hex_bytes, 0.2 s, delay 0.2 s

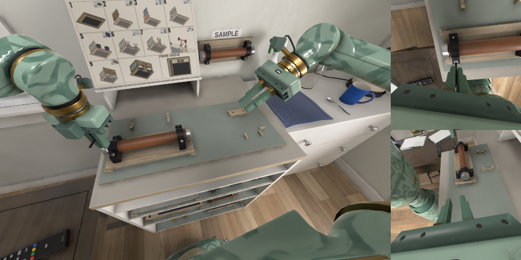R 147 260 321, -71 66 -24, -33 -1 95, 20. L -255 316 223, -1 100 1, 100 1 -10, 4. Base. Head -20 49. Camera 443, 0 76 65, 100 0 0

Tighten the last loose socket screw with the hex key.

800800800800800800D0B7FF7F2801801802D57FF8800800800800800
